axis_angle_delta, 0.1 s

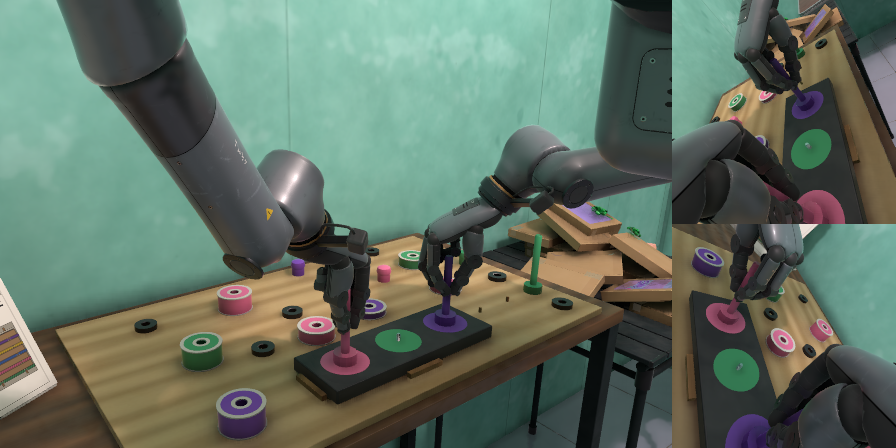R 411 -90 95, 1 0 -100, 75 66 1, 0, tips 19 41 122, 24 54 123, 6 58 124, -14 43 57. L 430 103 97, 0 0 -100, -32 95 0, 0, tips 20 -40 123, 24 -58 125, 6 -51 123, -14 -43 56. Camera -78 562 447, 72 -63 -31, -66 -75 0

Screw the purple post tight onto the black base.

right position: 0.1 0.0 0.0; rotation: -0.39 0.69 -0.60 0.3; thumb: 0.9 2.8 -1.5; index: -0.1 -0.8 -0.3; middle: 0.0 -1.6 -0.9; ring: 0.0 -0.1 0.0
left position: 0.2 -0.2 0.0; rotation: 0.00 0.01 -1.00 3.5; thumb: -0.1 -2.9 -1.5; index: -0.2 1.9 -0.8; middle: 0.0 0.6 -0.4; ring: 0.0 0.0 0.0
